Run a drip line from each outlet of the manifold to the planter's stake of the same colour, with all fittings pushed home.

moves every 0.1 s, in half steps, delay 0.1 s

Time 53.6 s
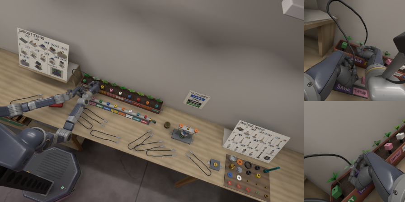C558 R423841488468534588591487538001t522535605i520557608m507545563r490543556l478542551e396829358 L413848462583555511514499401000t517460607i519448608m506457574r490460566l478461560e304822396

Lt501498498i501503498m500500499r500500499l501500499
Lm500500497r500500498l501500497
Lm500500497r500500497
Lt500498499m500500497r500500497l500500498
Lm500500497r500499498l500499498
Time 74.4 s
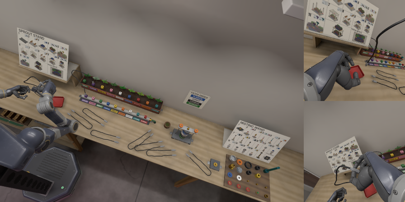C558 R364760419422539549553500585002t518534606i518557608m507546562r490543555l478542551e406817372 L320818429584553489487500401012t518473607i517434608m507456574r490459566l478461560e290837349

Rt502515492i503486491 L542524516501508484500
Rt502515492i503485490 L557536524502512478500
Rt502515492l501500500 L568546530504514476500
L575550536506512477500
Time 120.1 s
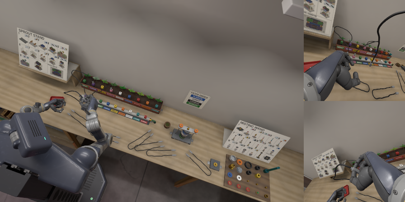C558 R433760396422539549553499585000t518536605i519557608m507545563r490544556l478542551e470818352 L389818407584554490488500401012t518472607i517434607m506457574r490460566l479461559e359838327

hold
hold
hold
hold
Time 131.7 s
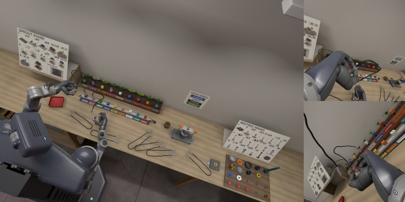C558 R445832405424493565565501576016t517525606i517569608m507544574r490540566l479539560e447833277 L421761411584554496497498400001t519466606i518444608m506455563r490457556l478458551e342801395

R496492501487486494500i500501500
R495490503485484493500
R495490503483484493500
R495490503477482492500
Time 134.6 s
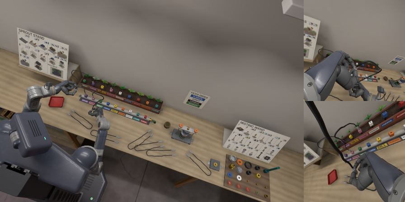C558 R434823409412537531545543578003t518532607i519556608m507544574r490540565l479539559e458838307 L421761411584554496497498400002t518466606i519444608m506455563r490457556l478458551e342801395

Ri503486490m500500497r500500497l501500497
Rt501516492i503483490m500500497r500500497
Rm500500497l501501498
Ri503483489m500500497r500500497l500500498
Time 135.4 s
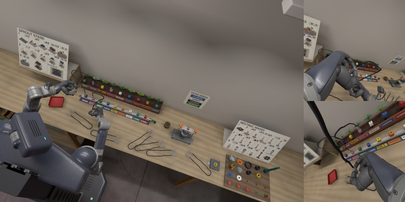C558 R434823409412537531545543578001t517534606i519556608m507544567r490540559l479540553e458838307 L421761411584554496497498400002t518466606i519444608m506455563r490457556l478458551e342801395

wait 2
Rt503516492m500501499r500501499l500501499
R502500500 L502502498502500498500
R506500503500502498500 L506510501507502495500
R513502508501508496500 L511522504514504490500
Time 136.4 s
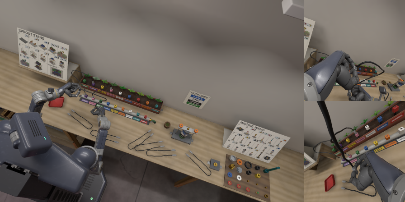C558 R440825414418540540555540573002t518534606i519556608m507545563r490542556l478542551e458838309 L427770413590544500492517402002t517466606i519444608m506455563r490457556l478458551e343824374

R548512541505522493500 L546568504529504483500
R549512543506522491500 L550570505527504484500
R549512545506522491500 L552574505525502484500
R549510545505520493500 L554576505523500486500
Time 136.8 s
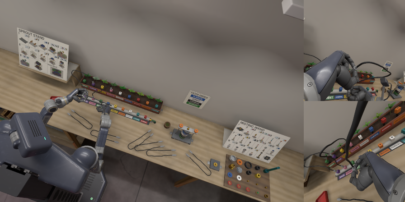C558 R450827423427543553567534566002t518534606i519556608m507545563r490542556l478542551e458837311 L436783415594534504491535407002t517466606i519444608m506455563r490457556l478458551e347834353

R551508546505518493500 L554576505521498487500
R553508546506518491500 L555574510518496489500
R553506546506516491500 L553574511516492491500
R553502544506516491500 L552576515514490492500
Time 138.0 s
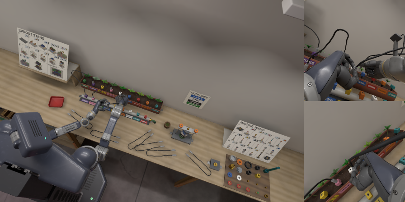C558 R489829455457546578589510543002t518534606i519556608m507545563r490542556l478542551e465831333 L466832433590518540529544415002t517466606i519444608m506455563r490457556l478458551e363835352

R552500529504506489500 L491526537467468494500
R548506525504504489500 L490524535463468493500
R539512519502502490500 L488526532463470491500
R528514513501502492500 L485530528467474492500
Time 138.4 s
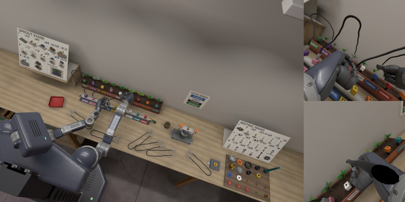C558 R500830462464547580591501541002t518534606i519556608m507545563r490542556l478542551e469827339 L464838443579526555551520417002t517466606i519444608m506455563r490457556l478458551e371833355

R515516507 L486534524475482494500
R506514503500500498500 L487534518485488495500
R502508500 L490524510
L495514503
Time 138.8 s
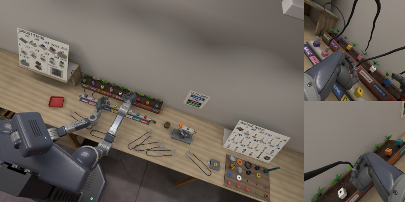C558 R504834463465548581592499540002t518534606i519556608m507545563r490542556l478542551e470827339 L462846448573532560562504422002t517466606i519444608m506455563r490457556l478458551e375831357

R498500498 L498504500
hold
hold
L498498500498500500500
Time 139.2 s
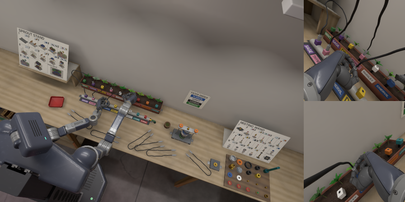C558 R504834463465548581592499540002t518534606i519556608m507545563r490542556l478542551e470827339 L462848448573532560562504422002t517466606i519444608m506455563r490457556l478458551e375831357

hold
hold
hold
hold
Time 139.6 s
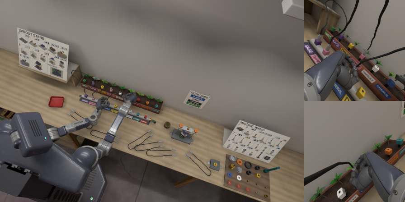C558 R504834463465548581592499540002t518534606i519556608m507545563r490542556l478542551e470827339 L462848448573533560562504422002t517466606i519444608m506455563r490457556l478458551e375831357

R498496498
R496496497t502515492i504483487r499501499
hold
Lt503485493
hold
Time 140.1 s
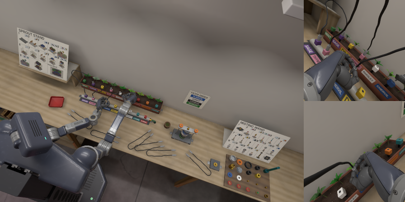C558 R504834463465548581592499540002t518534606i518556608m507545563r490543556l478542551e470827339 L461847448573533560562504422002t517466606i519444608m506455563r490457556l478458551e375831357

hold
hold
hold
hold
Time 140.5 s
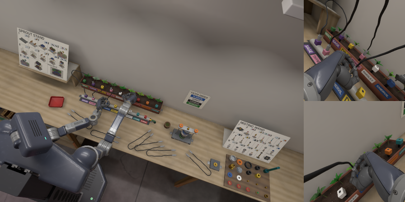C558 R504834463465548581592499540002t518534606i518556608m507545563r490543556l478542551e470827339 L461848448573533560562504422002t518466606i519444608m506455563r490457556l478458551e375831357

hold
hold
hold
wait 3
R500502498502502498500 L496504497503500505500
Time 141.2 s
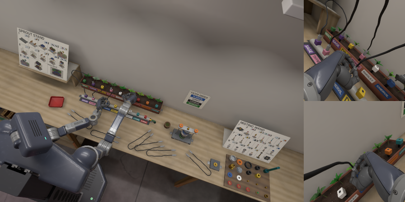C558 R504834463465548581592499540002t518534606i518556608m507545563r490543556l478542551e470827339 L461848448573533560562504422002t519466606i519444608m506455563r490457556l478458551e375831357

R502508498505502497500 L496508497506500509500
R500512500 L498510500505500507500
R500510500 L500508500
R498516498502500498500 L500514498500500502500
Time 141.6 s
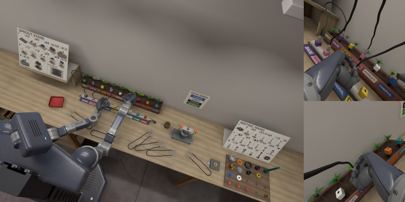C558 R504836463467547582592497539002t518534606i518556608m507545563r490543556l478542551e469827339 L461849449572534561562509422002t519466606i519444608m506455563r490457556l478458551e375831357

R499522496504500499500 L498518498502500502500
R497528495504500499500 L498524498502500502500
R496536497502500498500 L498532498501500504500t500485494
R498542498502500498500t502515494 L501538496
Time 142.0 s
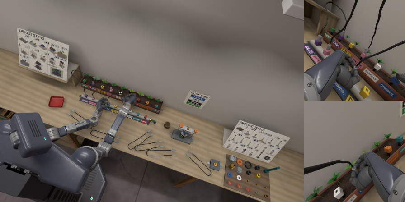C558 R504838463467544584592494539002t518534606i519556608m507545563r490543556l478542551e469828338 L461851449571534561562511422002t520466606i519444607m506455563r490457556l478458551e376831358

R498548498500500498500 L501542496499500504500
R496546497498500500500t500516492i503484490 Lt498484491i503515491
hold
L499526496
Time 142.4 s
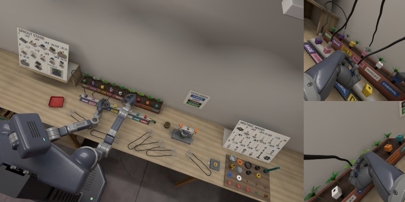C558 R505841464469541586592490538001t521534605i519556607m507545563r490543556l478542551e469828337 L461854449571534562562513423001t522466606i519443607m506455563r490457556l478458551e377830359

hold
hold
hold
hold
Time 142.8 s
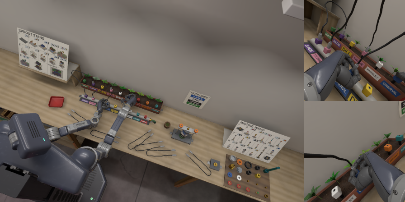C558 R504841464469541586592490538001t522535605i519556607m507545563r490543556l478542551e469828337 L461854449571534562562513423001t523465605i518443607m506455563r490457556l478458551e377830359

hold
hold
L501532496499502506500t498483490i504519488
L501536496501502506500t498479487i505521485
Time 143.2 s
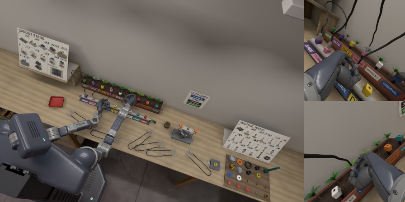C558 R504841464469541586592490538001t522535605i519556608m507545563r490543556l478542551e469828337 L461854449570534562561514422000t523465605i519443607m506455563r490457556l478458551e377830359

L499536496i505522485
L499534496497500504500
Lt497480487
hold
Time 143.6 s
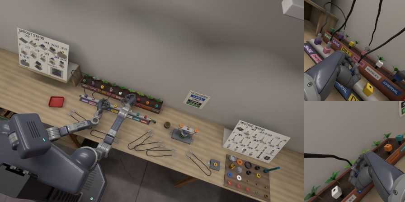C558 R504841464469541586592490538001t522535605i519557608m507545563r490543556l478542551e469828337 L461855449570534562561516422000t525464605i519443607m506455563r490457556l478458551e377830359

hold
L498516498500500502500t498487493i503515492
L498502498500500500500t499498499i500503499
L498498498t500501500i500499500
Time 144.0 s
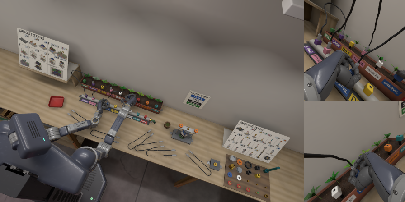C558 R504841464469541586592490538001t522534605i519556607m507545563r490543556l478542551e469828337 L461855449570535562561517422000t525464605i518442608m506455563r490457556l478458551e377830359

R497534495 L500498500t500503500i500498500
L502498500t500504501i500498499
L502496500t498506500i499494499m500500502r500501501l500501501
Lt495506501i499494500m500501506r500501502l500500503
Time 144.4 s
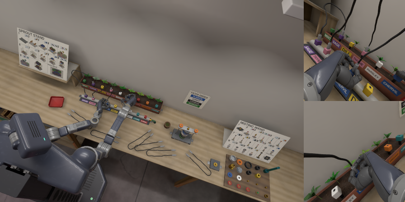C558 R504841464469541586592490538001t522534605i519556607m507545563r490543556l478542551e469828337 L461854449570534562561516422007t525469606i518438608m506455563r490457556l478458551e376830358

L500498500t494503500m500500506r500502506l500501504
Lm500500506r500501504l501502506
Lt497500501m500500505r500501507
Lt498500501m500501504l500500502
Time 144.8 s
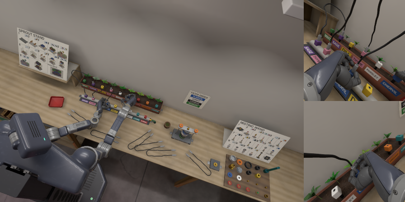C558 R504841464469541586592490538001t522534605i519556607m507545563r490543556l478542551e469828337 L461854449570534562561516422012t519472606i517434608m506456571r490459561l478460557e376830358

Lr500501503l500500502
L502502500r500500501
L502504502m500500501r500500501
Ll501501501
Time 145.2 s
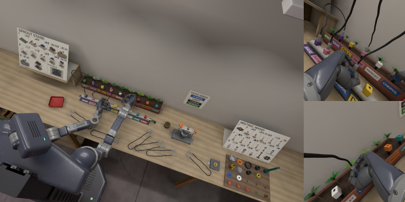C558 R504841464469541586592490538001t522535605i519556607m507545563r490543556l478542551e469828337 L461854449570534562561516422011t517472607i517434608m506457573r490460565l478460559e376830358

hold
hold
L500488500487498502500e498500502
L502476500473498503500
L502470500467498502500
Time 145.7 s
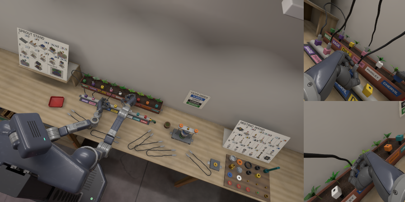C558 R504841464469541586592490538001t522535605i519556607m507545563r490543556l478542551e469828337 L461852449569539561562512422011t517472607i517434608m506457574r490460566l479461560e376830358

L504472501469500503500
L504484501479500502500
L502496500
hold
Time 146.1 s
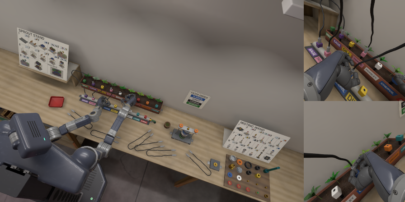C558 R504841464469541586592490538001t522534605i519556607m507545563r490543556l478542551e469828337 L462848448568551553562498422011t517472607i517434608m506457574r490460566l479461560e378829359

Lt500496500i501505500
Lt500495500
Li501505500
Li500505500
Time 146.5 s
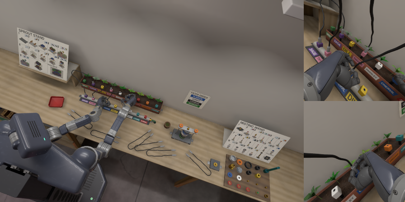C558 R504841464469541586592490538001t522535605i519556607m507545563r490543556l478542551e469828337 L462848448568551553562498422005t517468607i518438608m506457574r490460566l479461560e378829359

Lt500499500i500505500
Lt500498500i500505500
Lt500497500i501506500
Lt500497499i501505499
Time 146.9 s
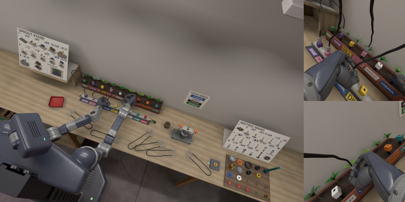C558 R504841464469541586592490538001t522535605i519556607m507545563r490543556l478542551e469828337 L462848448568551553562498422000t517466607i518444608m507457574r490460566l479461560e378829359

Lt500497500i501506499
Lt500499498i500503498l500500499
Lt501494497i501507496m500500498r500500497l500500498
Lt501490494i502510493m500500497l501500497
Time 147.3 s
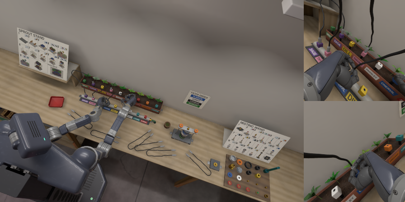C558 R504841464469541586592490538001t522535605i519556607m507545563r490543556l478542551e469828337 L462848448568551553562498422000t517465607i519447609m507457574r490460566l479461559e378829359

Lm500500497r500500497
Lm500500497r500500497l501500497
Lm500500497r500500497
Lt500493497i500507496m500500497r500500497l500500498
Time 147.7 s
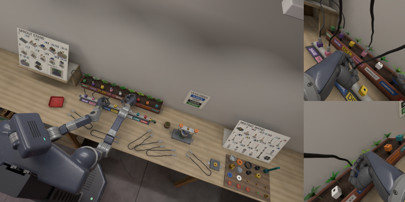C558 R504841464469541586592490538001t522534605i519556607m507545563r490543556l478542551e469828337 L462848448568551553562498422000t518464606i520447608m507457570r490460562l479461556e378829359

Lt500496499i500505498m500500497r500500497l500500498
Lm500500497l500499498
Lm500500497r499499498l500499498
Lt500495498m500499498
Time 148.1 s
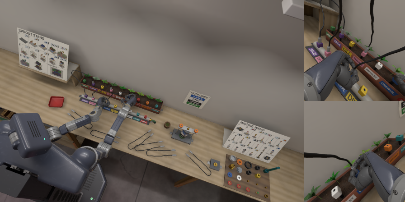C558 R504841464469541586592490538001t522535605i519556607m507545563r490543556l478542551e469828337 L462848448568551553562498422000t518465607i520447609m507457566r491460559l479460553e378829359

Lt500493496i501508495l500499499
L500502498t500491495i501509494m500499499r500499499
L500504498m500499499l500499499
L502512498r500499499l500499499
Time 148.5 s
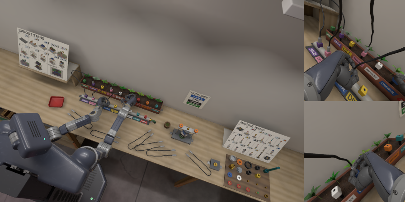C558 R504841464469541586592490538001t522535605i519556607m507545563r490543556l478542551e469828337 L462848448568551553562498422000t518464606i521447608m507456564r490459557l478459552e378829359

L502522500t500491496m500500499r500499499
L500530500t500490495i499510494m500500499r500499499
L496540499498500502500t501488494i500512493r500499499
L496548499t500486493i500513492
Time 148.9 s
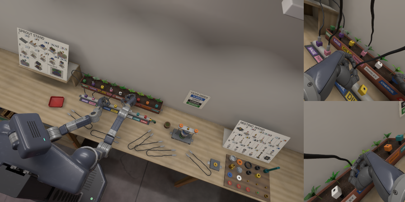C558 R504841464469541586592490538001t522535605i519556608m507545563r490543556l478542551e469828337 L463849448569549553562499421000t519464605i521448607m507455563r490458556l478458551e379829359

L492552501t501485493i501514492
L490552498t501483492i502516491
L489550496t501483492i503516491
hold
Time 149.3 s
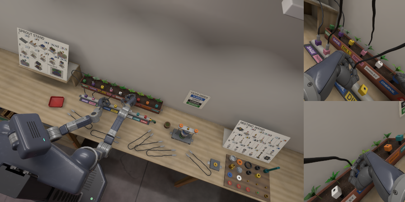C558 R504841464469541586592490538001t522535605i519557608m507545563r490543556l478542551e469828337 L463850449569549553562499421000t519463604i520448606m507455563r490457556l478458551e379829359

hold
R498512498498500500500 L496518497498500502500
R498492498500500500500 L500498498500500500500
R500490500 L500494500
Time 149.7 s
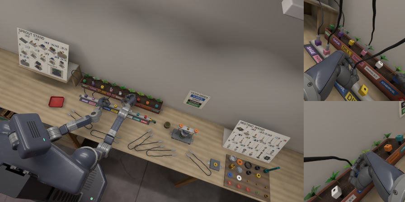C558 R504841463469541586592489538001t521535605i519557608m507545563r490543556l478542551e469828337 L462850449569549553561499421000t519463604i519448606m507455563r490457556l478458551e379829359

hold
R498494498502502498500
R498494498 Li504516489
hold
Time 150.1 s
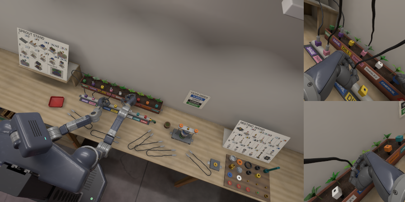C558 R504840464470542586592489537001t520534606i519557608m507545563r490543556l478542551e468829337 L462850449569549553562499421000t518463605i519448607m507455563r490457556l478458551e378830359

Rt500512493i502487492
R498496498t500504498i501495498 Lt501489494i502510493m500500502r500501502l500501501
R498498498t500499500i500501500 L500500500t500500499i500497498m500501504r500502506l500501503
Rt500498500i500502500 Lt499508503i498488501m500501509l501503506
Rt500497500i500503499 L498500500t499509502i498486501m500499507l501502507
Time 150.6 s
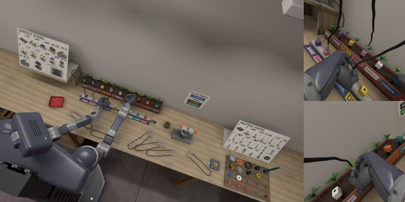C558 R505840463470541586592489537004t520533606i519558609m507545563r490543556l478542551e468829336 L463850449569549553561499421000t518464605i519445606m507456566r490459560l478460553e378829359

R501500496t500496501i499503499 L496502497t499508501m500500503r500500502
R501500492t499493501i499507499m500499505r500498504l500499504 L493500495t500503500i500496500m500501504r500500502
R503498482498500500500t498495500i499506500m500498507r500499503l500499503 L486496487r500500502
R505494474t498500499m500499507r500498506l501498506 L477492482i500501500r500500502
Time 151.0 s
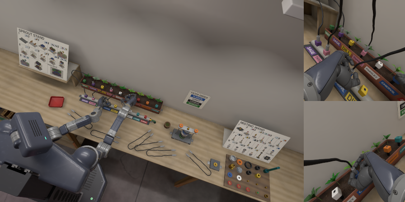C558 R505840463470541586592489537011t520528607i518562608m507544564r490542557l478541552e468829336 L462850449569549553561499421013t517473606i518433608m507456572r490459563l479461559e378830358

R502492476i499501500m499500506r500499504l500500503 L475486483r500500502
R500492480l500500503 L472478485
R497486471r500500502 L458464483506500499500
R493482458m500500501r500500502l501500502 L443450476513498496500
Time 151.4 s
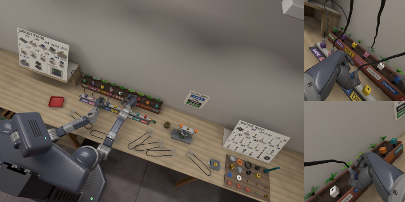C558 R506838458470542586592489537012t518528606i517566608m506543573r490540562l478540557e468831332 L457847446569549553561499421012t518473607i518434608m507457575r490459565l479461559e374832355

R490476443500498500500r500500502 L434446472524496492500
R485474434498494500500r500500502 L432448472532496489500
R482476430496490501500r500500502l500499501 L432452474535498486500
R480476429496486501500 L432452474535500484500
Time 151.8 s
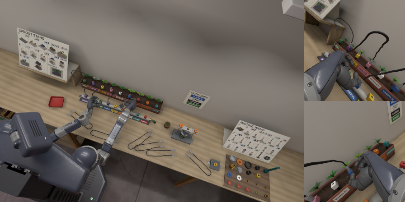C558 R504834447469542585591490539012t518528606i517566608m506543574r490540565l478540559e466834323 L443835441570536562563509423012t518473607i518434608m507457575r490459565l479461559e363837344

R478478431494484501500 L424454470533502484500
R474480430494484501500l501500500 L419456465529506485500
R472480430494482501500 L418462461522512488500
R472480430494482501500 L419468461516518491500
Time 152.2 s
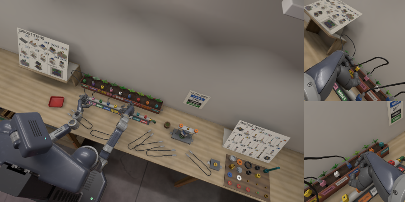C558 R498829429458546578586493550012t518528606i517566608m506543574r490540566l479539559e462837310 L425823433575510565563520425012t518473607i518434608m507457575r490459565l479461559e349837323

R471480432494482501500 L424476460507522495500
R469482434494482501500 L432484458500526500500
R471486436496482501500 L442492461495526505500
R470488440496482501500 L451500465492526509500
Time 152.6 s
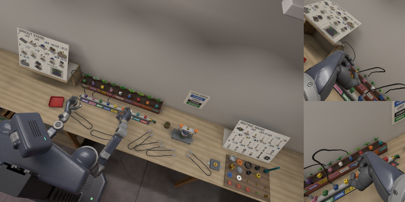C558 R492825416449549571580495560012t518528606i517566608m506543574r490540566l479539559e459838305 L411819425584506554551522417012t518473607i518434608m507457575r490459565l479461559e343833310

R468488441494482501500 L457500468489528514500
R466486441494480499500 L459498470487530518500e442476494
R465486443496476499500 L458498472484530522500e460482495
R465488445496474499500 L464496471484532524500e481492505
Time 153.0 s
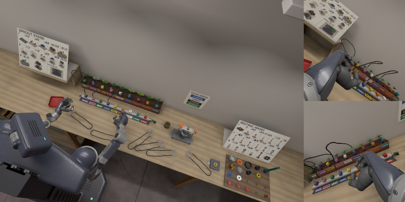C558 R484822402440551561571498571012t518528606i517566608m506543574r490540566l479539559e454838300 L401819417592519534530519407012t518473607i518434608m507457575r490459565l479461559e328827306

R464490449496474499500 L468496476484530524500e498504514
R466490451496476499500 L471496479483530525500e505514529
R469490456498478500500 L473492481485528526500
R474490461500480500500 L475492483486526524500
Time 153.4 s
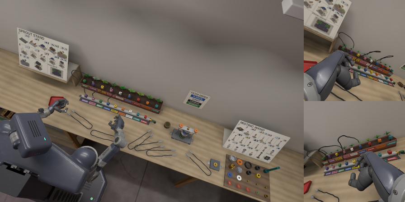C558 R476820390430553548556500583012t518528606i517566608m506543574r490540566l479539559e452838298 L394819411592539508505510401012t518473607i518434608m507457575r490459565l479461559e326828310

R482492466500484500500 L480494486489520518500
R486494475500490500500 L487494492492512513500
R493496484 L493496495495506507500
R497498493500498502500
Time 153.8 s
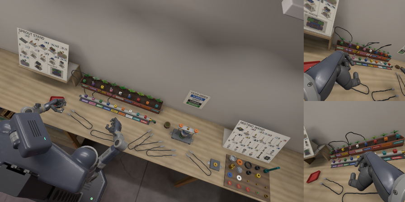C558 R471818383425554539546500589012t518528606i517566608m506543574r490540566l479539559e451837297 L389818408585552491489501401012t518473607i518434608m507457575r490459565l479461559e328831320

R500498498
hold
hold
hold
